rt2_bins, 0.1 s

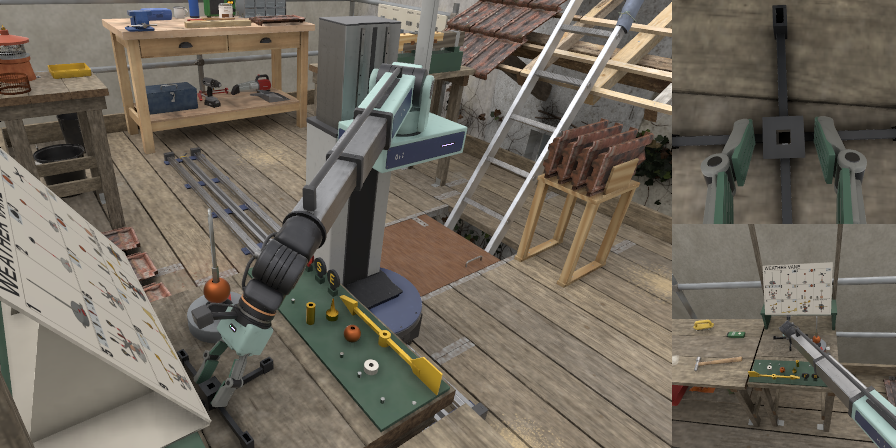R 558 -820 793, 6 -60 -80, -99 -11 0, 48. Base. Camera 1090 -981 1424, -69 51 -51, 57 82 5

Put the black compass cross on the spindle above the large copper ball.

0 128 128 128 128 128 128 204 128 128 128
